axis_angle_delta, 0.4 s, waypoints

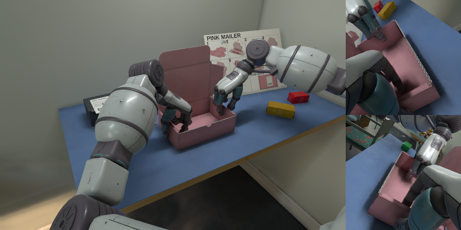R 808 -40 55, -2 11 -99, -12 99 11, 6, tips 22 37 153, 25 69 152, 9 57 79. L 778 168 26, -2 12 -99, -19 97 13, 27, tips 21 -24 154, 22 -87 154, 9 -54 91. Base. Camera 128 387 541, 80 -26 -54, -31 -95 0

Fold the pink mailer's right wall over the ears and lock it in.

right position: 0.1 0.0 -1.8; rotation: 0.99 0.16 0.00 5.4; gripper: 1.1; thumb: 0.0 -0.1 0.1; index: -0.1 0.8 0.2; middle: 0.0 -0.1 0.5
left position: 0.1 0.3 -1.4; rotation: 0.96 0.28 0.06 1.8; gripper: 2.5; thumb: 0.0 -0.3 0.0; index: -0.1 -0.3 0.1; middle: 0.0 0.0 0.0
